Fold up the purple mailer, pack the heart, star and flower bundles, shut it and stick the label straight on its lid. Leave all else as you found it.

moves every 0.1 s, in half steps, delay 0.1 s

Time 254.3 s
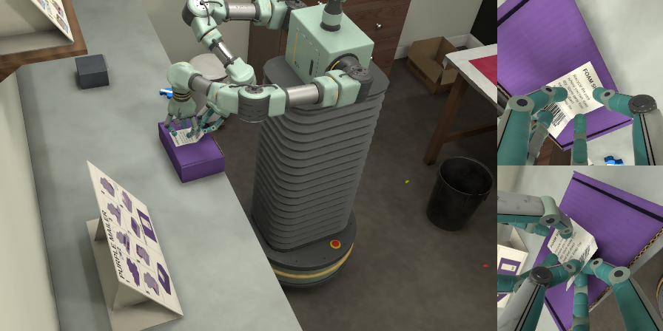C545 R474825613439574471567567530000t500493647i506505646m495505647e470746675 L459823606499600499409499458038t500527646i523486646m477487646e517755566

hold
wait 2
L508510504506500488500
L512520506509500479500
L512528506511500477500
L508526504
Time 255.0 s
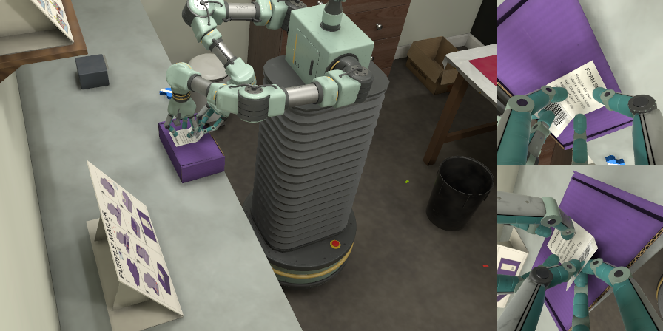C545 R474825613439574471567567530000t500493647i506505646m495505647e470746675 L460824607503600501409503458038t500527646i523486646m477487646e517756567

L507518503
L506508501500500500500
L507502503494500509500
L508496501490500520500t500501501
L504496499487500527500
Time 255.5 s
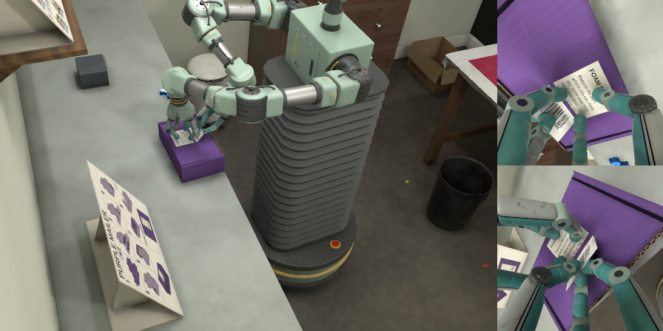C545 R474825613439574471567567530000t500493647i506505646m495505647e470746675 L461827607508600504409509458038t500526646i523486646m477487646e516758569

L499498498487500529500t500501501
L497500500490500524500
L500506500
hold
hold
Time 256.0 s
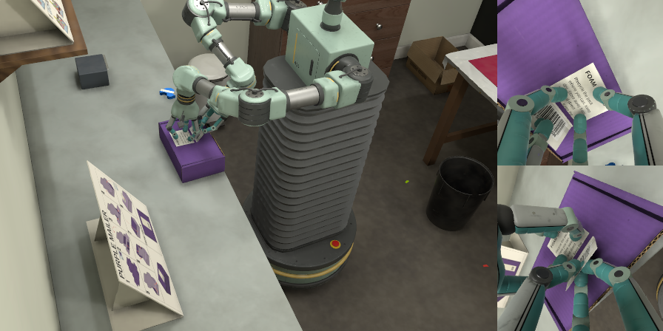C545 R474825613439574471567567530000t500493647i506505646m495505647e470746675 L460827607492600496409491458038t500528647i523486646m477487646e518757564

Lm500500501
Li500500501
hold
hold
L500506500t500499500
L500508500m499499501
L500510500
L502512499
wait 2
Rt500510495i490494494m511492493 Li500500501
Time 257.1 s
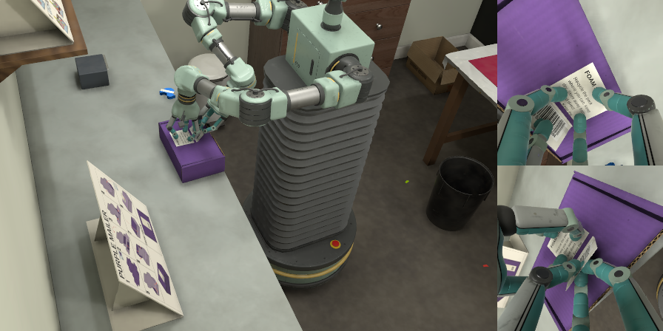C545 R474825613439574471567567530000t500493647i506505646m495505647e470746675 L460827607491600496410491458038t500527647i524486646m477487646e518757564

Rt500503498i497498498m504497498 L500514500m498499501
Rt500499500i501500500m499500500
Rt500498500i502501500m498501500
Rt500497500i503501500m497502500
Rt500496500i503502500m496502500
Rt500489499i511505499m487506499
Rt500483499i519510499m479510499
Rt500486499i515507500m476510498 L503512500m497500501
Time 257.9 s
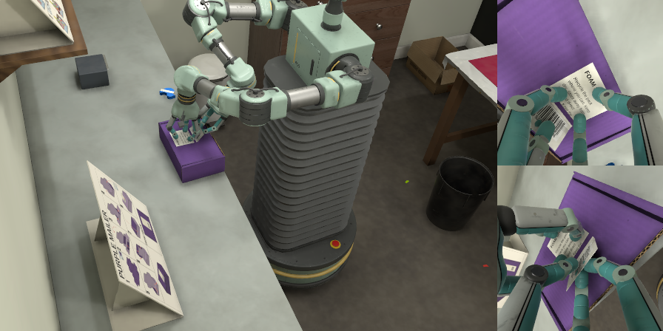C545 R474825613439574471567567530013t500484647i513509646m491508646e470746676 L460827607492600496410491458038t500527647i524486646m477486646e518758564

Ri508504501m476508500 Li499501502
Ri500500501m478506501
Rm482504501 L503512500
Rm486502501
R509494499t500499500m495500502 Li499499501
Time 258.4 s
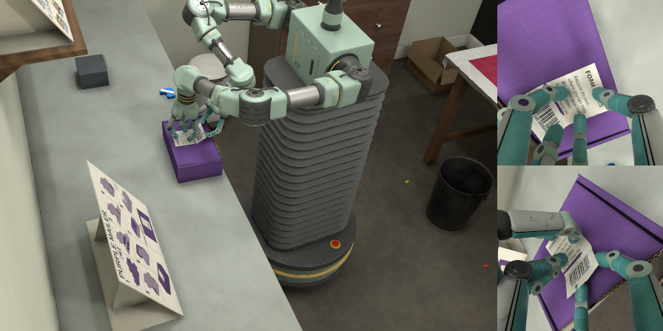C545 R474825613439574471567567530042t500474646i524514647m472517644e470746676 L460827607492600496410491458037t500527647i523488647m477486646e518757564

R510496503t500498500m508497502
R513496508m512496502e504492495 Li500498501m498500501
R516496508e506488491
R516496508m506498500e506488491 Li500498501
R516496508e506490491
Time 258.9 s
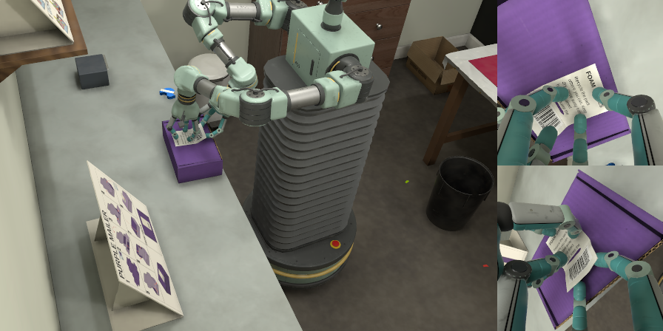C545 R476825613439574471567567530040t500472646i523514647m475514647e471745674 L460827607492600496410491458037t500527647i523488647m476486647e518757564

R514498509e504492492 Li501497501
R514498509t500501501e506492491
R514498509t500501500
R516498508
R513498508 Li500497501
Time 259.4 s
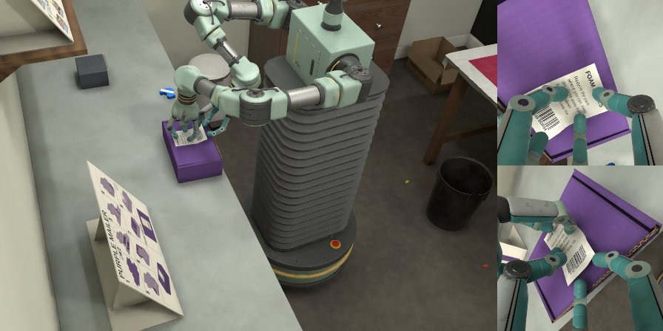C545 R478825615439574471567568530039t500472647i523514647m476514647e472743672 L460827607491600496410491458038t500527647i523487647m477486646e518757564

hold
Lm498500502
Li500496501
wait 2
R501494504500500497500
R498478521505500489500
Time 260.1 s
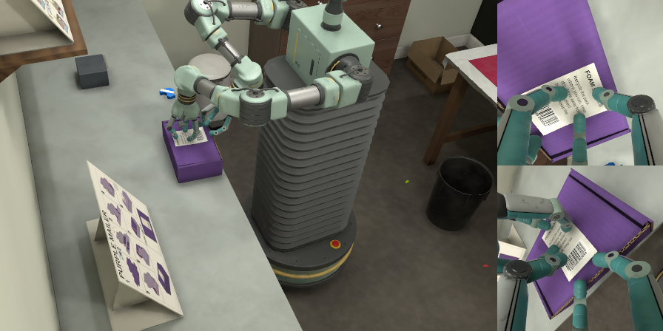C545 R480825615439574471567567530038t500473646i523514647m476514647e472743672 L460827607491600496409490459038t500527647i524487647m477486647e518757564

R492456540508500477500 L503510500i499496501m496501502
R485442558510500470500 L504498499499510498500m496501501
R476434572511498465500e479462644 L513486501499520498500
R463434591514498458500e484464672 L548482512497522502500
R447434610516500454500 L585482525497516507500
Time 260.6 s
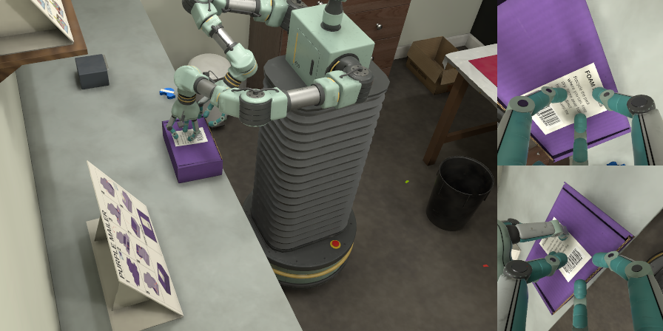C545 R478818623449582475575557533038t500473646i523514647m476514647e469738686 L460827607492600497408491462038t500527647i522484647m476487647e518757564

R436436623512502449500 L587494528497508507500i501502500m501499500
R430438628509506444500 L565510522i501503499m502499499
R424440630505510442500 L534522510
R423446622500512443500 L514526502m502500499
R444460590498508457500 L506520501
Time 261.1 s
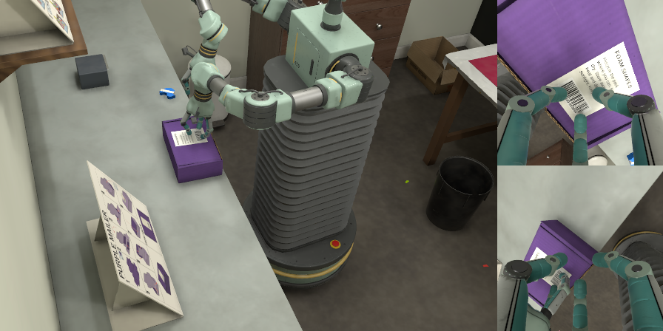C545 R467807645478596483590527535038t500473646i523514647m476514647e470735723 L472827611488599496406487468039t500527647i523486647m476486647e522756558

R469474552
L503514498i499500501
hold
Li498499501m500498501
hold
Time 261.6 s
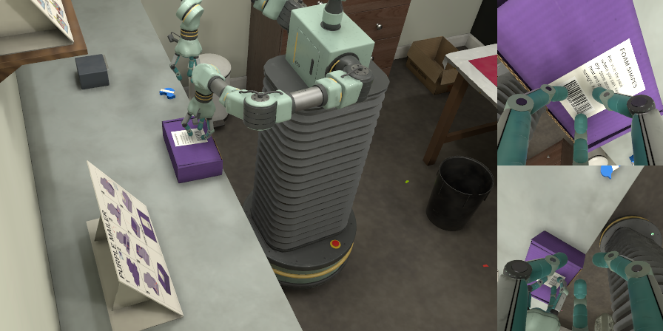C545 R460802657496598482594509531038t500473646i523514647m476514647e473737736 L473828611488599496406488468038t500527647i524488646m476488646e522756558

Li499498502m501497502
hold
L502508496t500505500i503495502m497495502
L507478485t500513499i511490501m487490501
L514444468501500502500t500518500i519486501m480485501
L529428434504500502500i521486500m478485500
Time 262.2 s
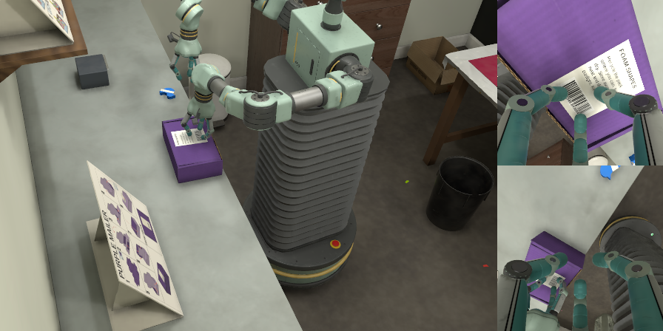C545 R460802657496598482595509531038t500473646i523514647m476514647e473737736 L473827610489599496406488468051t500535647i528483647m472483647e522755557

L542424405508500501500t500507500i510496499m490495499
L553438382511500502500i501501499m500501499
L555446371511500502500i497504500m504504500
L555452368511502502500
L554452367510502500500m502502500
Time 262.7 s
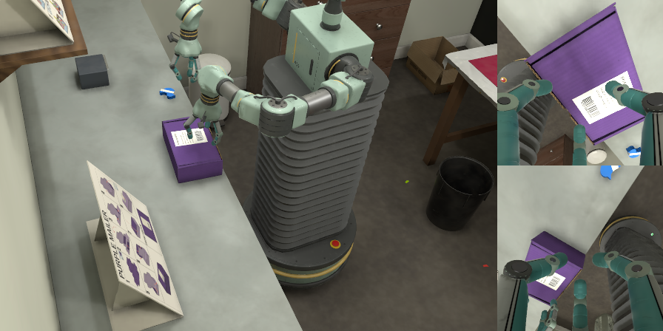C545 R460802657496598482594509531038t500473646i523514647m476514647e473737736 L479816594488599501406489468077t500545647i541476647m459476647e535750543

L555452368510502500500
L557452367510500500500
L557452367511500502500
L554456374511500502500
R503498500 L541466406
